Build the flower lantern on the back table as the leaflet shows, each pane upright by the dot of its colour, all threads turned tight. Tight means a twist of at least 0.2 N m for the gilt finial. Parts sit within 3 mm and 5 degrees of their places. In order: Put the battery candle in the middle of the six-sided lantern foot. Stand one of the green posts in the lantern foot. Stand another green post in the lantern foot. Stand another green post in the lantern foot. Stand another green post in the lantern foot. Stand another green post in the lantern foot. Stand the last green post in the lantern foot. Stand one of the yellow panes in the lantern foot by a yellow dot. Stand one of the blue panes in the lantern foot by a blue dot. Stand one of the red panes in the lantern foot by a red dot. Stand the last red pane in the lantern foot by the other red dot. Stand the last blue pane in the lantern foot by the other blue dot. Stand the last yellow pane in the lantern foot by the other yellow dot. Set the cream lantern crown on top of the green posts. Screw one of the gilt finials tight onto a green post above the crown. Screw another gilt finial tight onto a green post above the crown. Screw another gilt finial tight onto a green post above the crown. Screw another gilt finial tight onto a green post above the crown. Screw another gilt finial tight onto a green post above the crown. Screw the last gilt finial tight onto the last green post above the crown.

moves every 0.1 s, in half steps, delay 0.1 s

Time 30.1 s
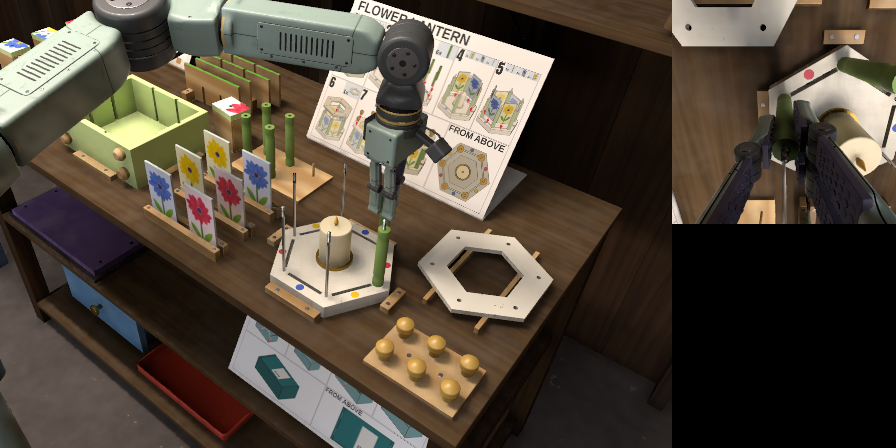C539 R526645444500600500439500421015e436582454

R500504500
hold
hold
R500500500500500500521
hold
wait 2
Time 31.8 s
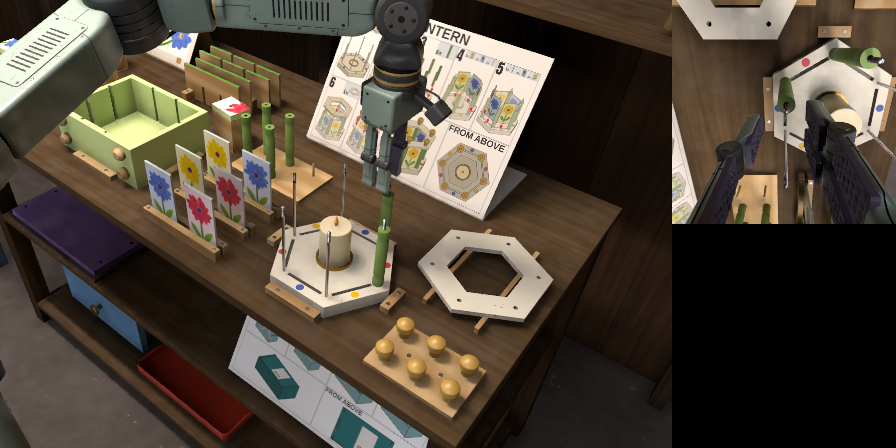C539 R523629447500600500439500421036e433575454

R428496572
R427502574
R425500575
R425500575
R427500577
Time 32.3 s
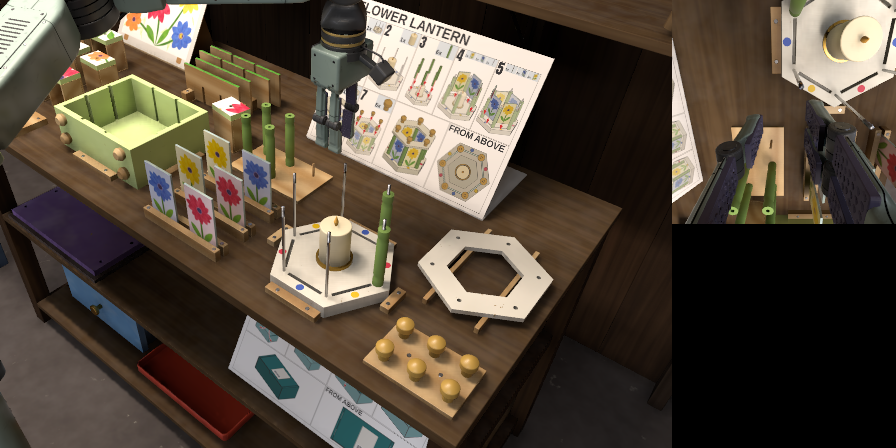C539 R504626466500600500439500421036e414574459

R428502575
R425502575501498501500
R425500575
R432510568
R444530558
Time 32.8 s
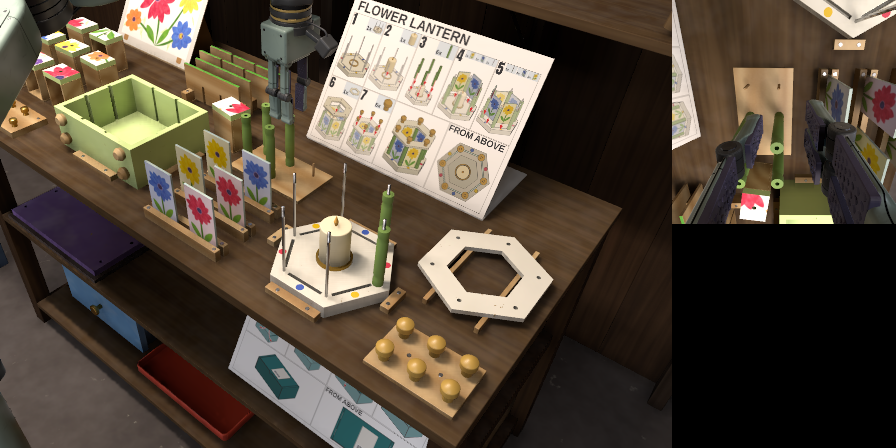C539 R486627484500600500440500420036e397575462

R459542541
R481540521
R495528506
R499514501
R500504500
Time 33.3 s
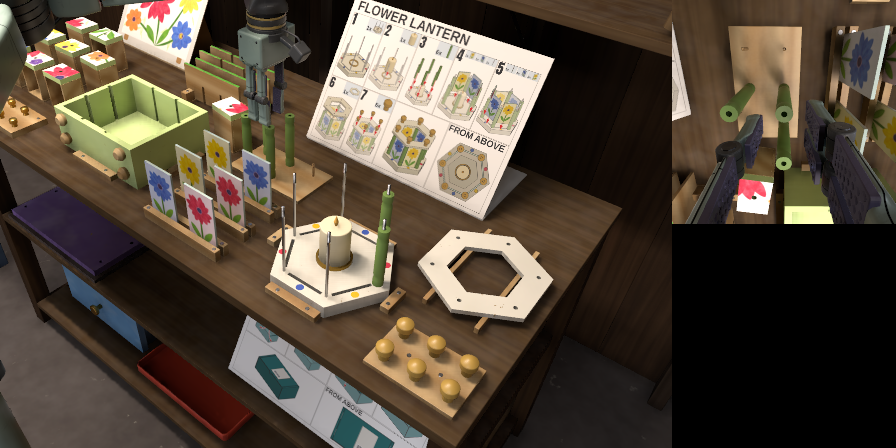C539 R475635496500600500440500420036e391580463

hold
hold
hold
R500514500
R501530499
R501550499
